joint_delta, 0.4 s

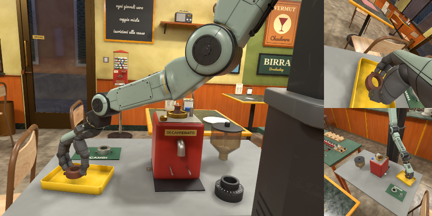R joints -66 21 49 3 -33 -4, 301 568 60, 0 0 -100, 36 93 0, 50, tips 20 22 148, 31 91 150, 8 91 150, -13 52 67. Torso joints 835. Camera -325 216 418, 97 11 -21, 12 -99 5

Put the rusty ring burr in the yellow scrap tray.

R501538380509583490501t500499500i500501500m500501500r500500500
